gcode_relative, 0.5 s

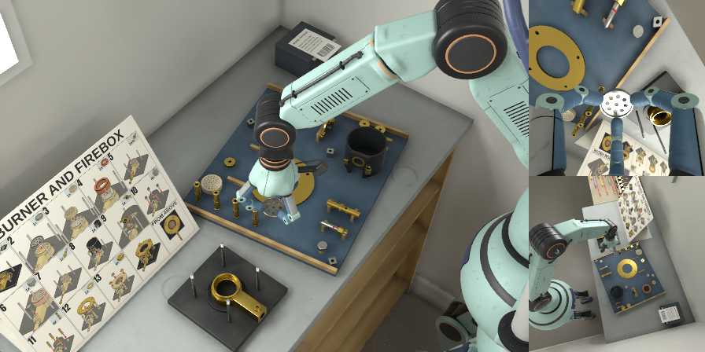R 433 258 125, 1 0 -100, -24 97 0, 41, tips 0 -29 133, 24 14 133, -24 14 133. Base. Camera -48 901 1229, 39 -49 -78, -79 -61 0

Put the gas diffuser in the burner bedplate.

G91 G1 X-1.2 Y127.5 Z10.2 A0.2 B0.0 C12.9 S26.1
